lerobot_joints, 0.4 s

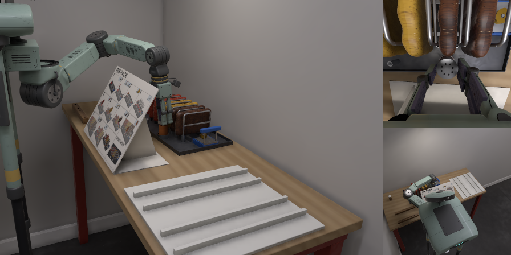R joints -46 113 81 117 73 86 -79, 653 -119 78, 12 1 -99, 12 -99 0, 43. Torso joints 613. Base. Camera 173 -1331 505, 42 84 -34, 90 -43 5
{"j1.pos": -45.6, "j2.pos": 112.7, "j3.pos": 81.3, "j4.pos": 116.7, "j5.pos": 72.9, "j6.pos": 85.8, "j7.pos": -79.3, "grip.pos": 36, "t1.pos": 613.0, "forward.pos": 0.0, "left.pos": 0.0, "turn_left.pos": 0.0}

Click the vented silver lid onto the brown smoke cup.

{"j1.pos": -45.9, "j2.pos": 112.5, "j3.pos": 81.4, "j4.pos": 117.0, "j5.pos": 73.1, "j6.pos": 85.5, "j7.pos": -79.4, "grip.pos": 29, "t1.pos": 613.0, "forward.pos": 0.0, "left.pos": 0.0, "turn_left.pos": 0.0}
